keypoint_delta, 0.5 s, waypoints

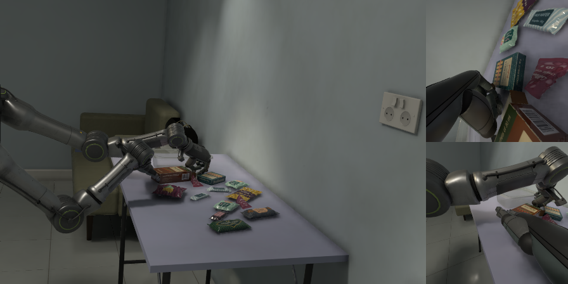R -276 597 1825, -41 87 26, 42 -8 91, 35, tips 66 123 88, 32 171 115, 5 183 121, -21 170 119, -47 146 101. L -13 599 2060, -5 86 50, -97 7 -22, 0, tips 27 -55 96, 25 -53 140, 7 -52 89, -12 -48 79, -27 -46 71. Camera 613, 2 21 98, 100 -9 0

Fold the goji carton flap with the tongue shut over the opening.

R500500500498500496502500504t500500500i500500500m501500501r500503496 L499501499500500500500500500t500500500i498504499m500500501r500500501l500500500
